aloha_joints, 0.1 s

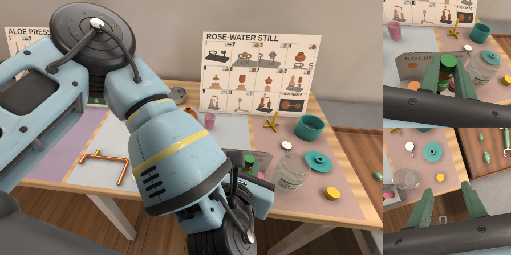R joints 151 69 -104 119 -87 82 45, 486 -326 1096, 41 4 -91, 9 -100 -1, 43. L joints 128 1 -122 128 23 -100 -49, 455 -23 956, 92 -15 -36, -15 -99 1, 21. Torso joints 411. Base. Head 18 46. Camera 188 25 1318, 66 21 -72, 31 -95 0
[2.242, 0.017, -2.124, 2.232, 0.394, -1.744, -0.854, 0.19, 2.640, 1.197, -1.823, 2.082, -1.523, 1.433, 0.791, 0.39, 0.411, 0.000, 0.000, 0.000, 0.314, 0.804]

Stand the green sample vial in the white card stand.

[2.236, 0.011, -2.137, 2.229, 0.383, -1.748, -0.853, 0.00, 2.639, 1.198, -1.824, 2.083, -1.524, 1.432, 0.791, 0.39, 0.411, 0.000, 0.000, 0.000, 0.311, 0.804]
